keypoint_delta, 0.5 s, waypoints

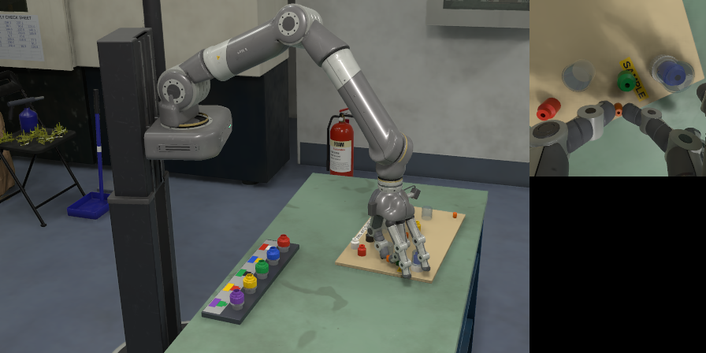R 284 850 1589, 1 100 -2, 56 -2 -83, 6, tips 0 -15 175, 30 97 176, 0 15 177, -30 95 176. Base. Camera 1718, -1 37 93, 100 3 0

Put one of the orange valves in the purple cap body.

R407437456505500494498501505t500508497i500500500m500488495r500500500 B500500500
